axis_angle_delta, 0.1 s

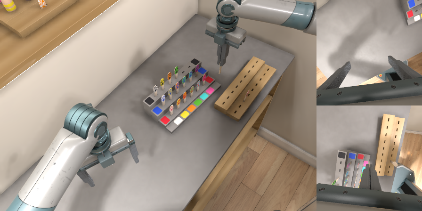R 677 -211 171, 0 -2 -100, -93 -36 1, 1. L 471 315 213, 0 0 -100, 0 -100 0, 128. Base. Camera 123 288 952, 53 -21 -82, -47 -88 -8

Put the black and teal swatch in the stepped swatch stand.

right position: 4.0 4.8 2.4; rotation: -0.69 -0.35 -0.64 2.4; gripper: 0.0
left position: 0.0 0.0 0.0; rotation: -0.94 0.35 -0.03 0.1
base: 0.0 0.0 0.0
